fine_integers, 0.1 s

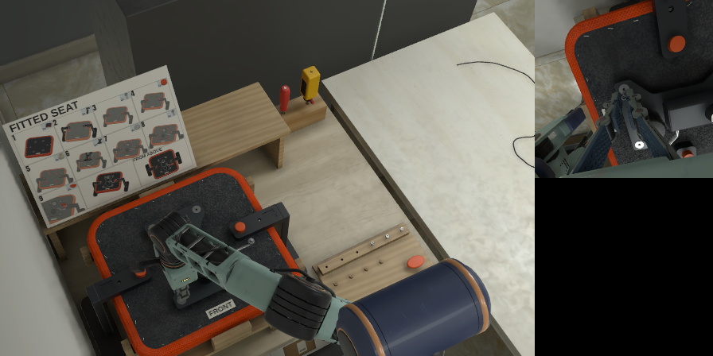R 409 340 303, 0 0 -100, 100 0 0, 9. Base. Camera -265 526 1865, 46 -27 -84, -47 -88 3
40948,34038,30325,-22188,-22227,6,944,0,0,0

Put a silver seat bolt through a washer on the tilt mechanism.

40851,34141,29825,-22191,-22228,-11,0,-3,2,2
